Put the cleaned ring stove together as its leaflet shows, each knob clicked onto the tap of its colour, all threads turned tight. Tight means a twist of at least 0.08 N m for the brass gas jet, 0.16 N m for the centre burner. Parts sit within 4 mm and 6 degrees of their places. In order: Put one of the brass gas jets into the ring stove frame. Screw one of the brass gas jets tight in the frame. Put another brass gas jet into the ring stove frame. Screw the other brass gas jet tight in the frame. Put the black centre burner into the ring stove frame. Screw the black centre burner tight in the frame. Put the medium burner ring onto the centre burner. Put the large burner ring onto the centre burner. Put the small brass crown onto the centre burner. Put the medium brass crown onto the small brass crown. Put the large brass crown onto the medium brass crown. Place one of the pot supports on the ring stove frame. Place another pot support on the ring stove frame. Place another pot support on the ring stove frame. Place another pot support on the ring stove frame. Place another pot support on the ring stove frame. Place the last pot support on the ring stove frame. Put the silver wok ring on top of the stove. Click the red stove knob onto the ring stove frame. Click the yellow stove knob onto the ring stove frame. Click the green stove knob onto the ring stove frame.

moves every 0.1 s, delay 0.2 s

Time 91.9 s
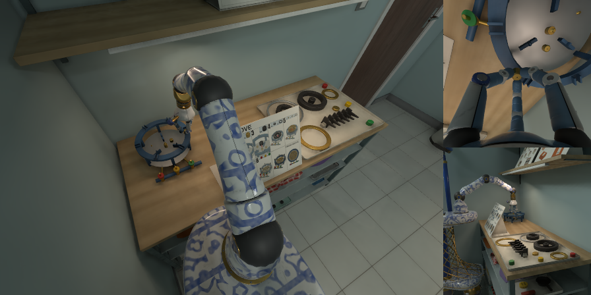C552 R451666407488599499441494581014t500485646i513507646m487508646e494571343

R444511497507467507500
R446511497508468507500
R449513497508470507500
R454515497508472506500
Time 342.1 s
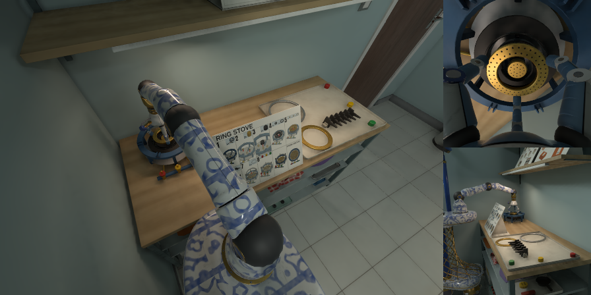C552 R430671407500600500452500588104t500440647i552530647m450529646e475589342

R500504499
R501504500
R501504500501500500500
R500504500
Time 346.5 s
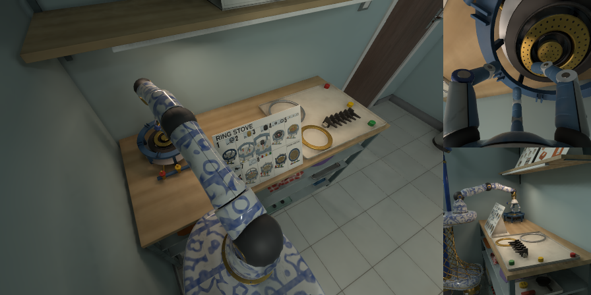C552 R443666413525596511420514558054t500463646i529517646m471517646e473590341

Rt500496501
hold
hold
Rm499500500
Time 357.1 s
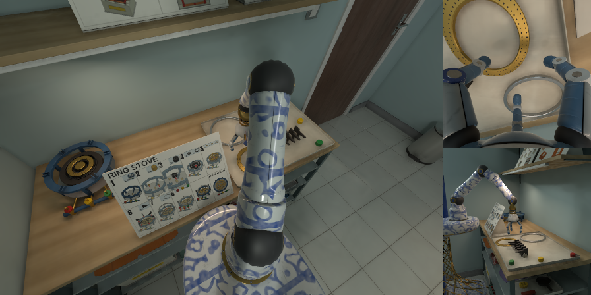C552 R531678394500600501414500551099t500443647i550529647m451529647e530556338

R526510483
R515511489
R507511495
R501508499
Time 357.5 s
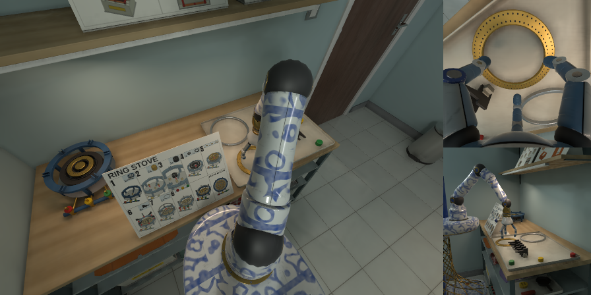C552 R542683387500600500414500551099t500443647i550529647m451529647e536556336

hold
hold
hold
hold
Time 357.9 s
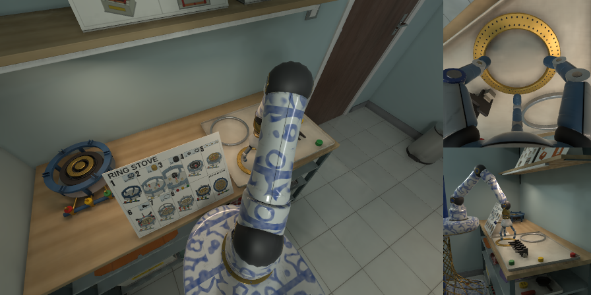C552 R543685386500600500414500551099t500443647i550529647m451529647e537557337

R500500500
R500502500
R501504499
R501505499
R500506498
R500506498
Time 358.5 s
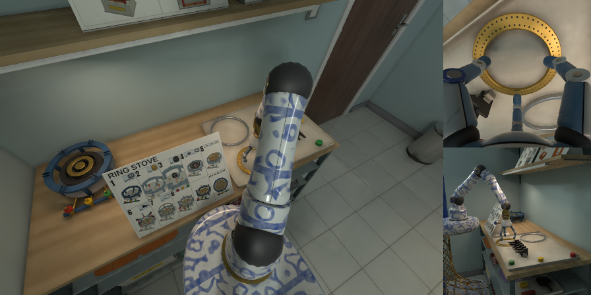C552 R543686386500600500414500551099t500443647i550529647m451529647e537558338

R500506499
R500506499
R500505499
R500505500
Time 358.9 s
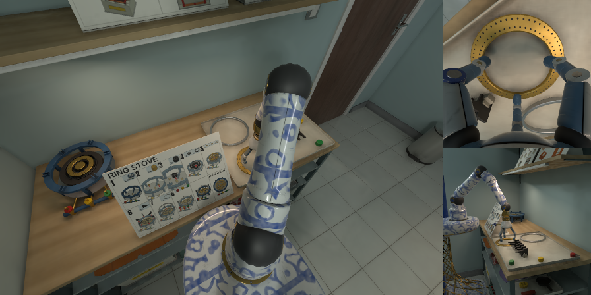C552 R543689385500600500414500551099t500443647i550529647m451529647e537560339

R500506500
R500506500
R500505500
R500505500
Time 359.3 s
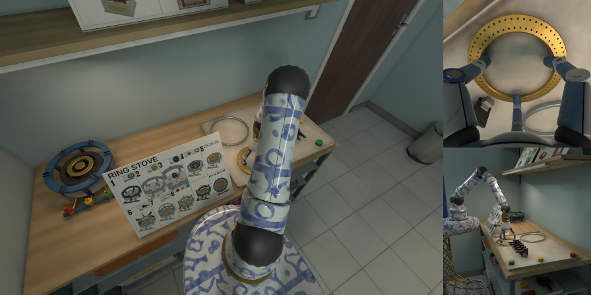C552 R543691385500600500414500551099t500443647i550529647m451529647e537561340

R500505500
R500505500
R500500500
Rm499500500
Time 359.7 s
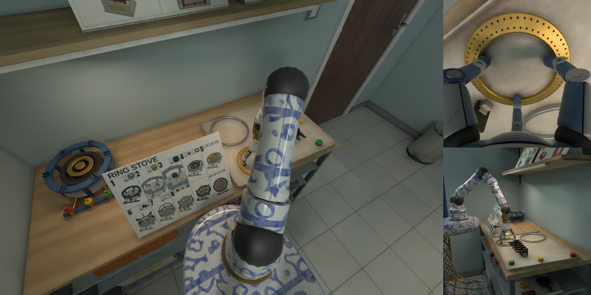C552 R543693386500600500414500551098t500443647i550529647m451529647e538562341

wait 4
Rt500499500m499500500
R500501500500500501500t500493500i506503500m494503500
R500502500t500488500i510506500m488507500
R500502500500499501500t500484500i514508500m482510499
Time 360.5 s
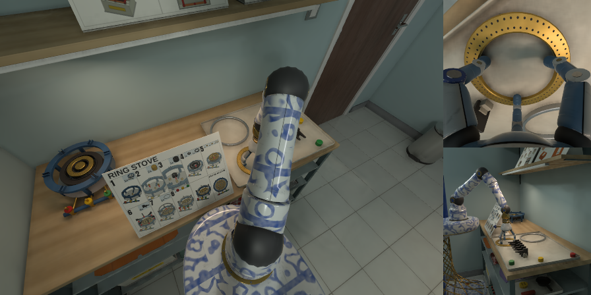C552 R543693385500600500414500551099t500442647i550529647m450529647e538562341

R500503500t500487500i512507499m480511498
R501505500500499501500t500483498i515509498m478513496
Rt500481496i517510496m476515494
R501506500499499501500t500479495i520511495m474517492
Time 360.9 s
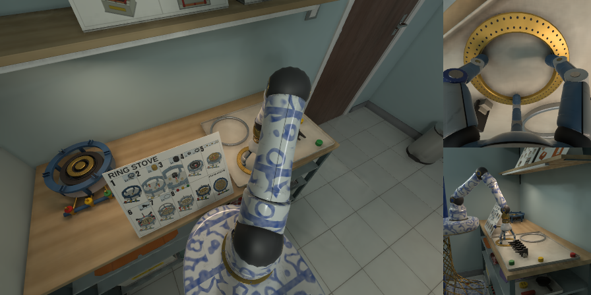C552 R543693386499600501414499551106t500438649i552530649m448529649e539562341

R501506500499499501500t500476494i522512494m472518490
Rt500475493i524513493m470520489
R501506500499499501500t500474492i526514491m468521487
R501506500499498502500t500473492i529516490m466523486
Rt500471491i531517488m464524483
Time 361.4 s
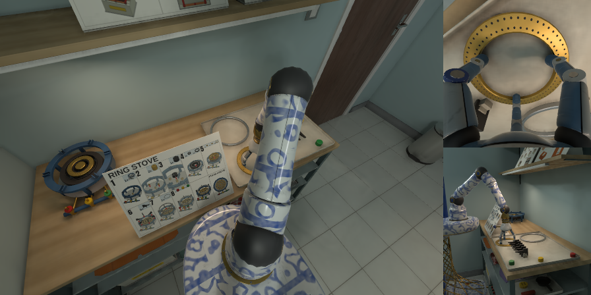C552 R543693386499600502414498550106t500438649i552531650m447529650e540562341

Ri533518487m462525482
R500506500499499501500t500470491i535519486m460527480
Rt500469491i537520484m459528478
Rt500468490i539521482m457529476
Rt500467489i541522480m455530474
R500505500i543523478m455530473
R500502500t500466489i544523477
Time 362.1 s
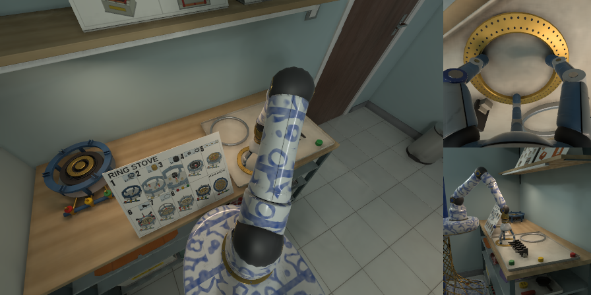C552 R543693386498600502413497549106t500439648i553531650m447529650e540562341

R500498500t500465489i546524475
R500495500t500464489i547524474
R500492500t500464488
R500490500t500463488i546525474
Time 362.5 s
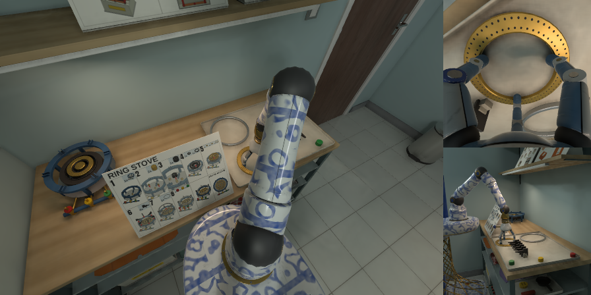C552 R543692385498600502413497549106t500439648i554531649m449531650e540561340

R500488500t500463487
R500488500t500462487
R500488500
Rt500461487m453527474
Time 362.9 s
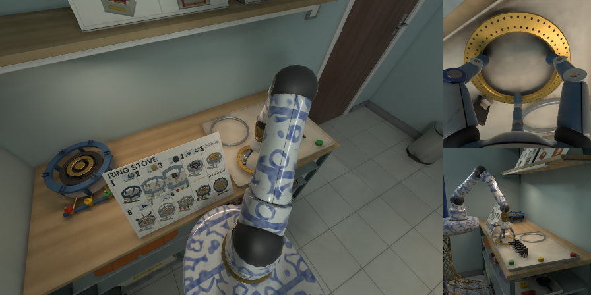C552 R543688385497600501413497549106t500439647i554531649m449532650e540559338

hold
Rt500461486m452527474
hold
Rt500460486m452527474
Rt500461487i545526474m452527474
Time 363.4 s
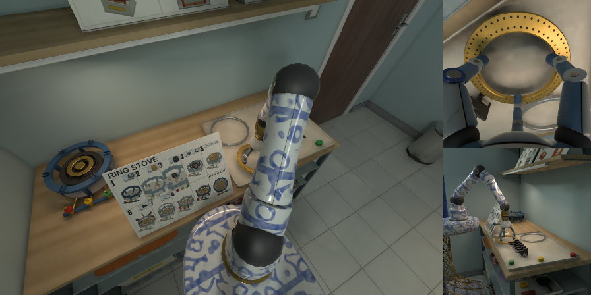C552 R543687385497600501413497549106t500439647i554531649m449531650e540558337

Rt500462487
Rm452527474
Rt500462487
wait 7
Ri545527474m452527474
hold
hold
hold
Rm453527474
hold
hold
hold
R499493501i546526474m453528474
R497489502500499500500
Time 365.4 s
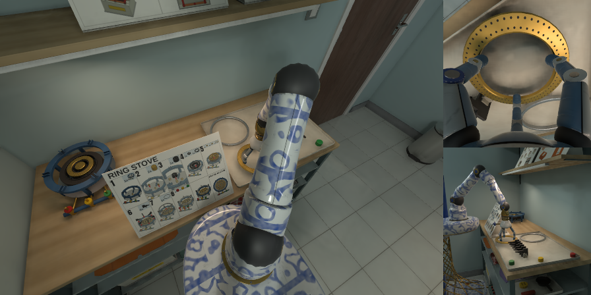C552 R543687385497600501413497549106t500438647i553531649m448530650e540558337

R491488505500496500500
R486491508500493500500
R480492511500491500500
R476493513500490500500
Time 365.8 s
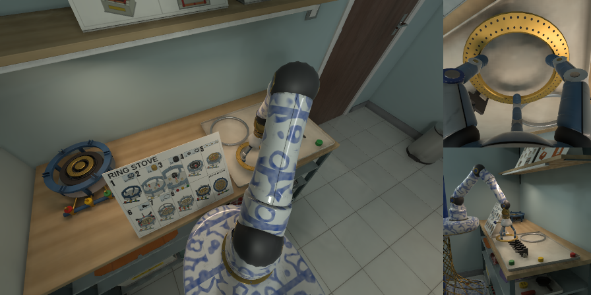C552 R540683387497600501410497544106t500438647i553531649m448530650e539557336

R472493515500489500500
R470493518501487500500
R466492519501485500500
R463492520500484500500
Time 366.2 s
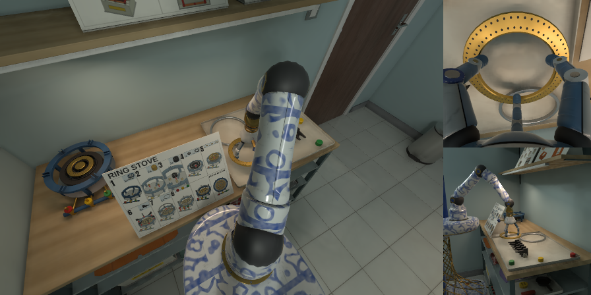C552 R529681393497600501404497529106t500438647i553531649m448530650e534558338

R461493521500484500500
R460493522500483501500
R461493522501483501500
R461492522501483500500m454528474
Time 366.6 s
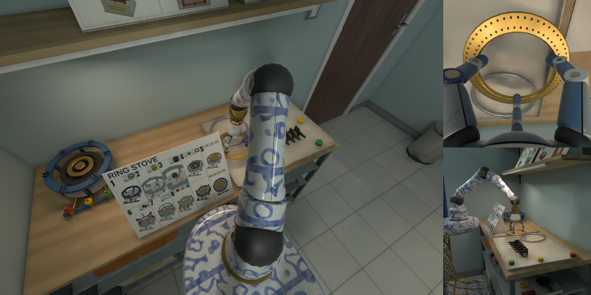C552 R513679402497600500400497506106t500438647i553531649m448530650e527562343

R461493522501484500500
R460492522500484500500
R460492521500484501500
R459492519501483501500m453528474
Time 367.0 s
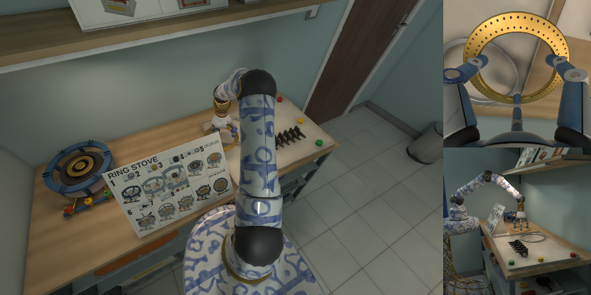C552 R496676411498600499402497482106t500438647i554531649m448530650e520569347

R458492515501483501500
R457491511501483500500
R456490505501483500500
R456489499501484501500t500463488
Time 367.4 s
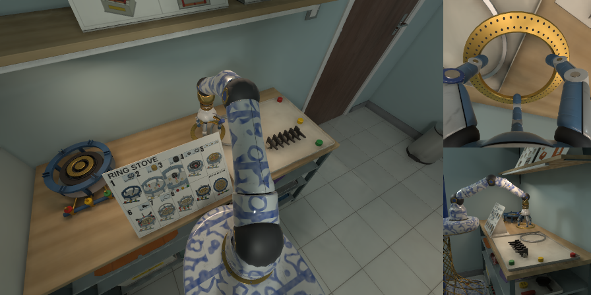C552 R479673418497600499409497458106t500438647i553531649m448530650e512577351

R457488492501484501500
R458488487500483501500
R460488483500483500500
R464489481500484500500
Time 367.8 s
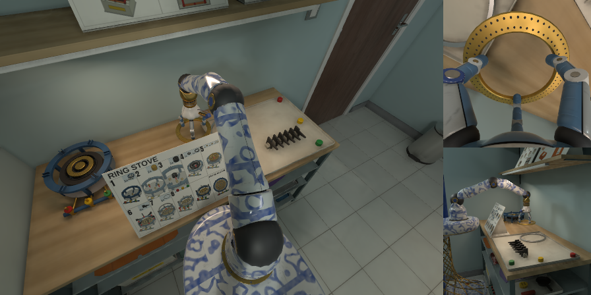C552 R461669415497600498422497437106t500438647i553531649m448530650e503579350

R467489480500486501500
R470489481500487501500
R474491483500489500500
R477491485500490500500
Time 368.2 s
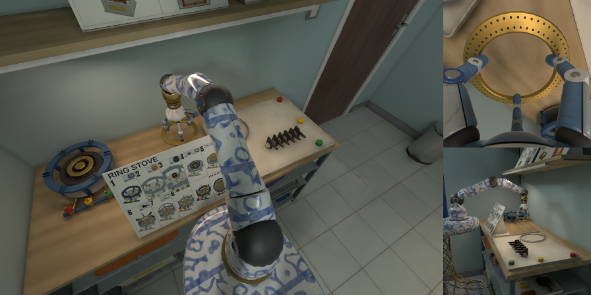C552 R447666407497600498437497422106t500438647i553531649m448530650e496577348

R481492488500491501500
R484493490500492501500
R488495491500494500500
R490496493500496500500
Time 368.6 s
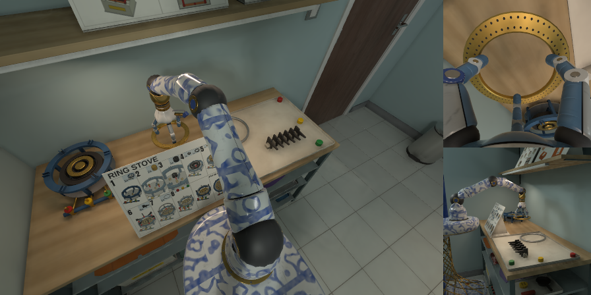C552 R438663402497600498448497415106t500438647i553531649m448530650e492576346

hold
R499497499
hold
hold
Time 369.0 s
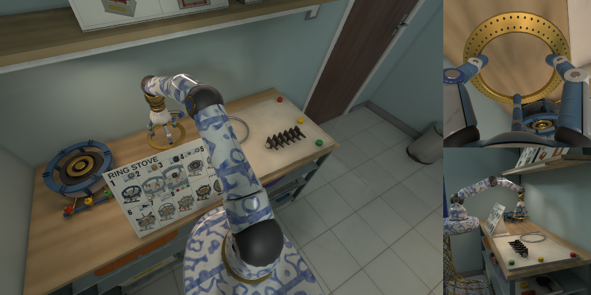C552 R435662400497600498451497413106t500438647i553531649m448530650e491576345

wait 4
B500501500
B500502500
B500503500
B500503500
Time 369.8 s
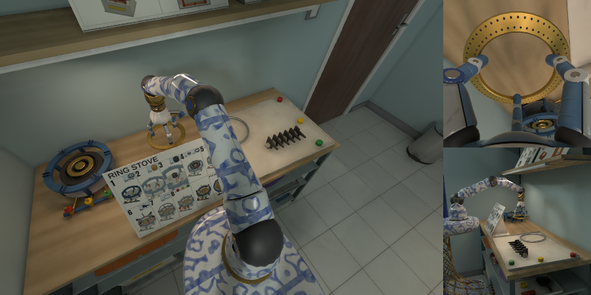C552 R436662400497600498451497413106t500438647i553531649m448530650e491576345

R500498500 B500503500
B500504500
B501505500
B501506500
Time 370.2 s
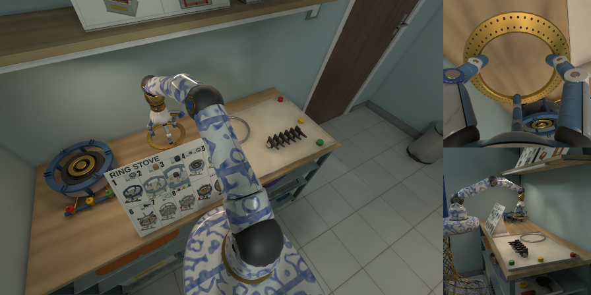C552 R435662400497600498451497413106t500438647i553531649m448530650e491576345

B500506500
B500507500
B500508500
Rm453527474 B500508500
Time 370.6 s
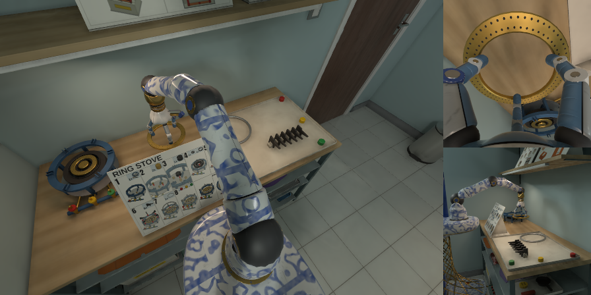C552 R435662400497600498451497413106t500438647i553531649m448530650e491576345

B500508500
B501509500
Ri546527475 B501509500
B501510500
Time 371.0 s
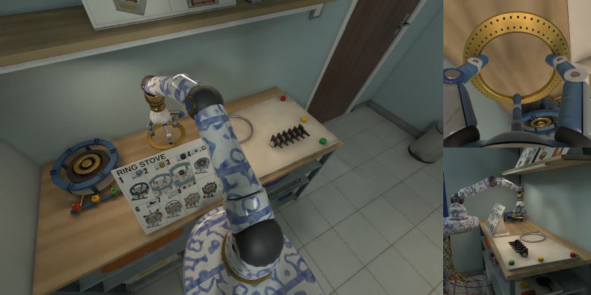C552 R435662400497600498451497413106t500438647i553531649m448530650e491576345

B500510500
Rt500462487 B500510500
B500510500
B501511500
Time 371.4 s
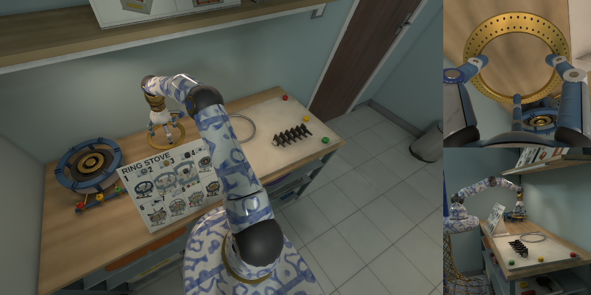C552 R435662400497600498451497413106t500438647i553531649m448530650e491576345

B501511500
B501511500
B500512500
B500512500
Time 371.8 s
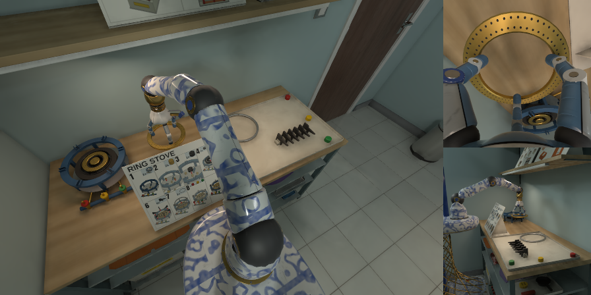C552 R435662400497600498451497413106t500438647i553531650m448530650e491576345

B501512500
B501511500
Rt500463488 B501511500
B500511500
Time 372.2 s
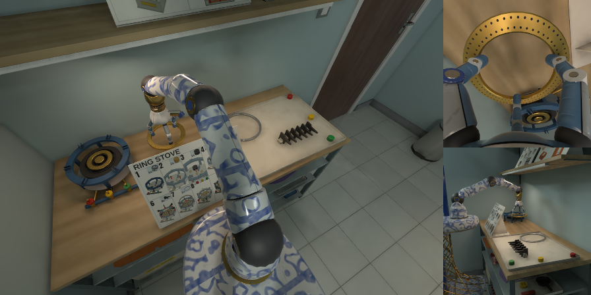C552 R435662400497600498451497413106t500438647i553531650m448530650e491576345

B500512500
B500512500
R500498499 B501511500
B501510500
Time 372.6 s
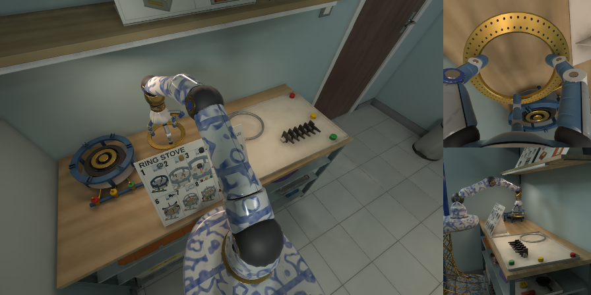C552 R435662400497600498451497413106t500438647i553531650m448530650e491576345

B501510500
B500510500
B500510500
B500510500
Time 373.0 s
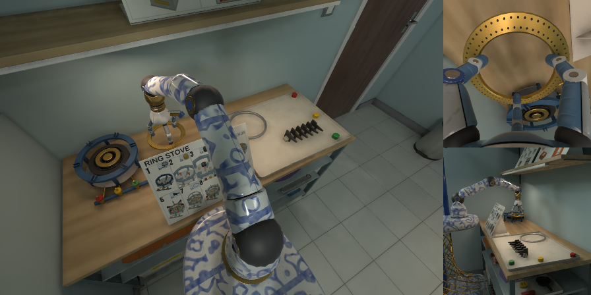C552 R435662400497600498451497413106t500438647i553531650m448530650e491576345

B501509500
B501508501
B501508501
B500508500
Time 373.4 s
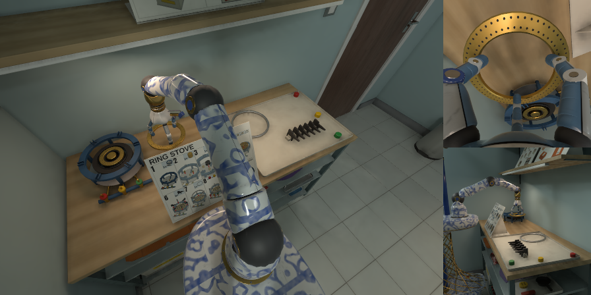C552 R435662400497600498451497413106t500438647i553531650m448530650e491576345

B500507500
B500506500
B500506500
B500505500
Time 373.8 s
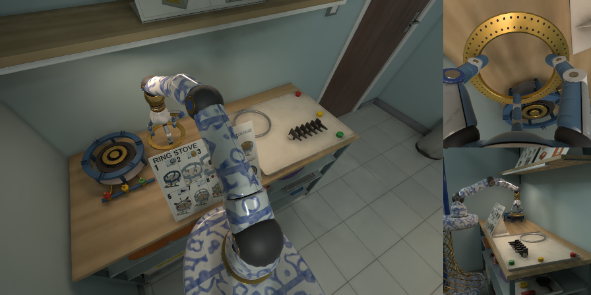C552 R435662400497600498451497413106t500438647i553531650m448530650e491576345

B500504500
B501504500
B500504500
hold
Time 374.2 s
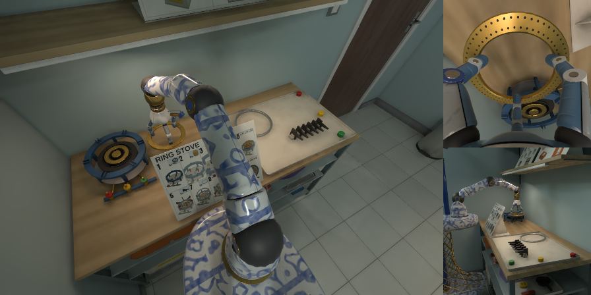C552 R435662400497600498451497413106t500438647i553531650m448530650e491576345

B500502500
hold
hold
B500505500
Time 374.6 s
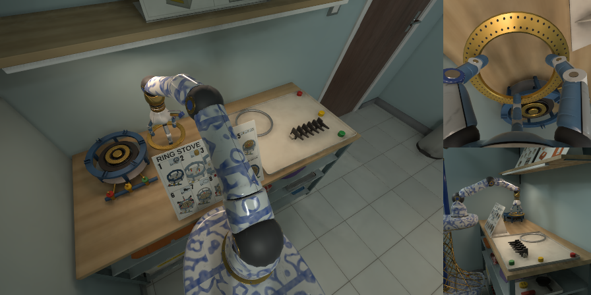C552 R435662400497600498451497413106t500438647i553531650m448530650e491576345

B501514500
Rt500462487 B501525500
B502535500
B502543500
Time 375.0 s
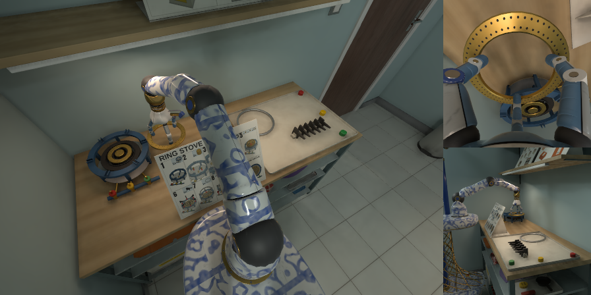C552 R435662400497600498451497413106t500438647i553531650m448530650e491576345

B502548500
B502552500
B503554500
B503554500
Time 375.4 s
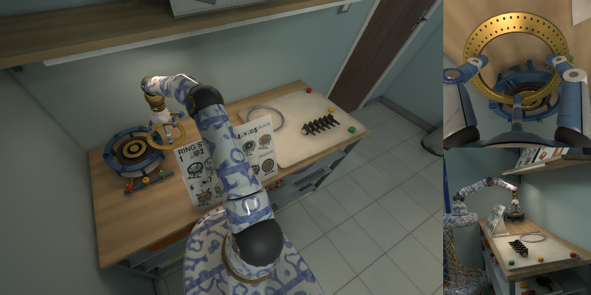C552 R435662400497600498451497413106t500438647i553531650m448530650e491576345

B503551500
Rt500463488 B502546500
B502537500
B501528500
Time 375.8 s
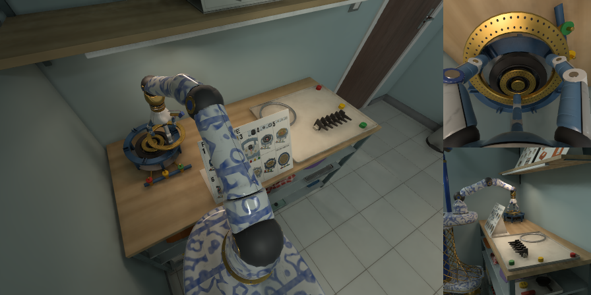C552 R436662400497600498451497413106t500438647i553531650m448530650e492576345

B501518500
hold
hold
hold
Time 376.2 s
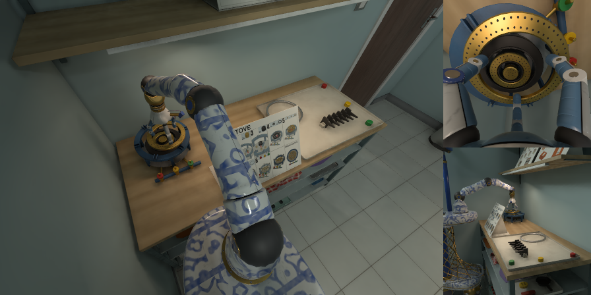C552 R436662400497600498451497413106t500438647i553531650m448530650e492576345

hold
R500500499
hold
R498499501
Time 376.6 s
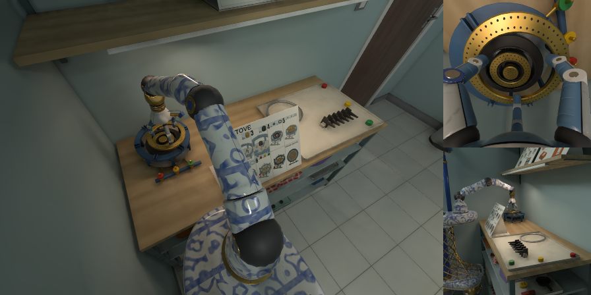C552 R435663400497600498451497413106t500438647i553531650m448530650e491576345

R493497502
R489498504
R485499506
R484502506
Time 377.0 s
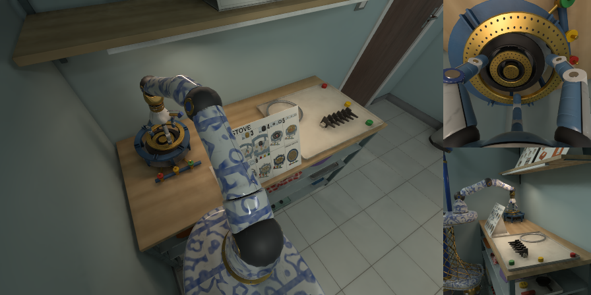C552 R433663401497600498451497413106t500438647i553531649m448530650e489579346

R486506505
R491509503
R496509501501500500500
R499506500
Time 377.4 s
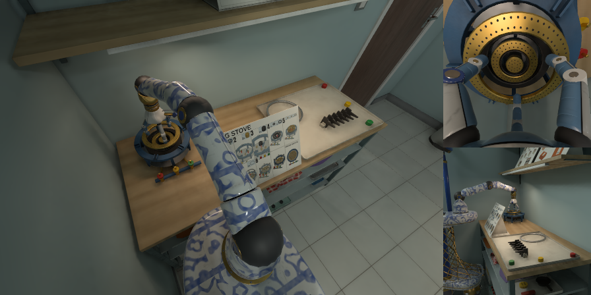C552 R428666403497600497451496413106t500438647i553531649m448530650e483587346

R500502500
hold
hold
R501498499t500462487
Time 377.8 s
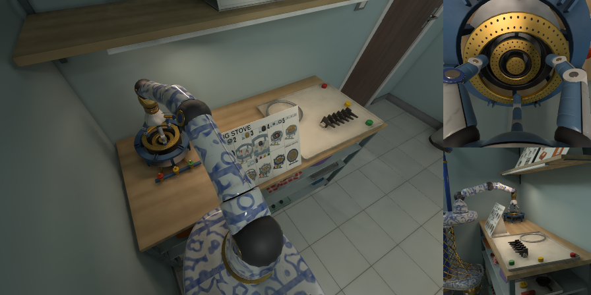C552 R427668403497600498451497413106t500438647i553531649m448530650e483588346

hold
hold
hold
R500498500
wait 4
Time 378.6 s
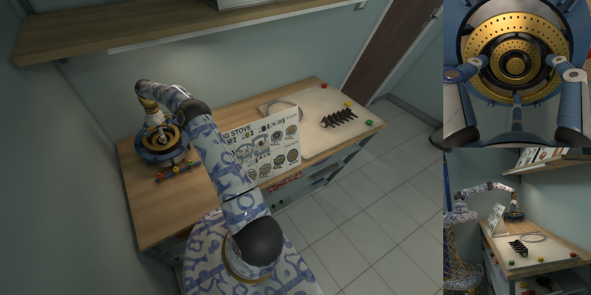C552 R427668403497600498451497413106t500438647i553531649m448530650e483588346

Rt500463488
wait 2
R501498501
R502499502
R502500502
R501501501
R500501500
R500502500
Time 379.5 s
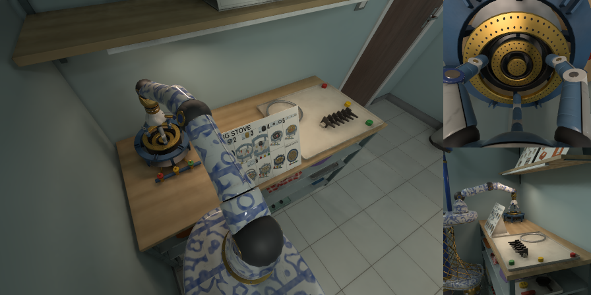C552 R428669404497600498451497413106t500438647i553531649m448530650e483589347

R500503500
R500503500
R500503500
R501503500
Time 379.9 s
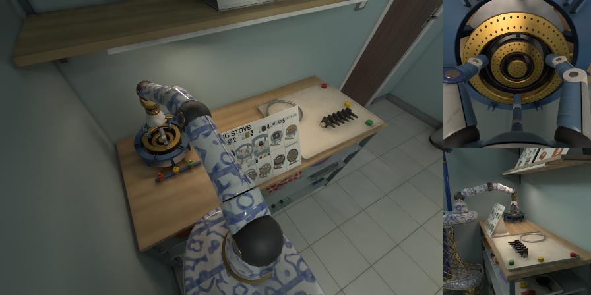C552 R427671404497600498451497413106t500438647i553531649m448530650e483590347

R501503500
R501502499
R500502499
R500501500
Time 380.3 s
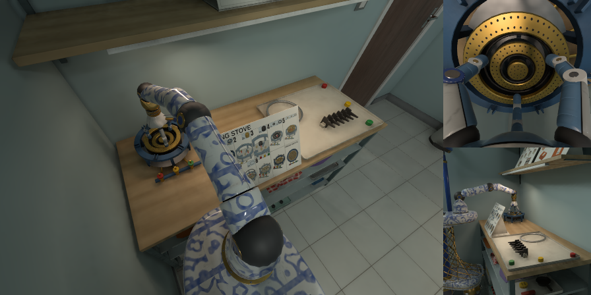C552 R428673404497600498451497413106t500438647i553531649m448530650e483591347

R500501500
hold
R501499499
R501500499
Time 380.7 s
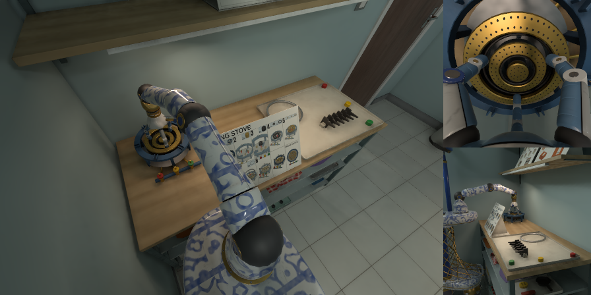C552 R427674404497600498451497413106t500438647i553531649m448530650e483592347

hold
R500500500
hold
R500500500t500462487
